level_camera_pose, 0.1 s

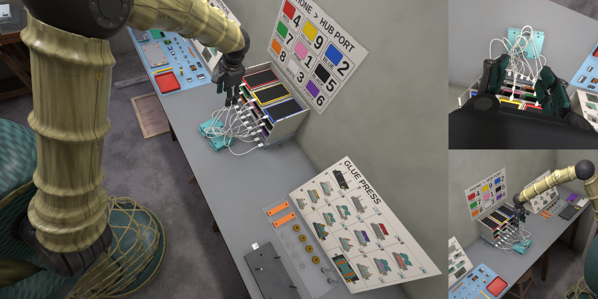R 77 662 604, 0 100 0, -45 0 89, 61. Base. Camera 943, 9 87 48, 100 -10 0
R519665401500600500455500589061 B500500500

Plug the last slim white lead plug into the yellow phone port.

R516664399500600499455501589090
